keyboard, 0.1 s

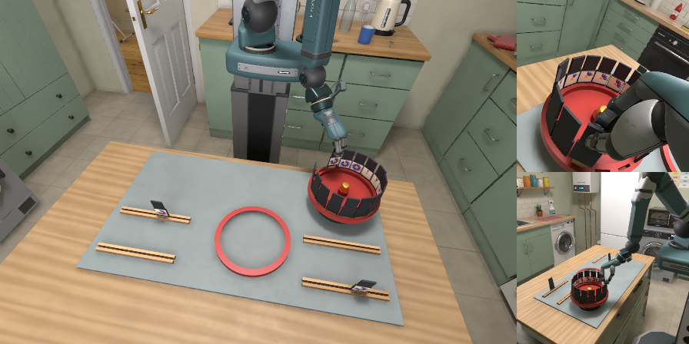R 274 510 600, 33 94 1, 18 -5 -98, 0, tips 15 39 124, 21 53 126, 4 54 125. Base. Camera 1479, 3 72 69, 100 -5 0

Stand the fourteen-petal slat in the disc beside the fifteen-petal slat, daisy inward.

> d1
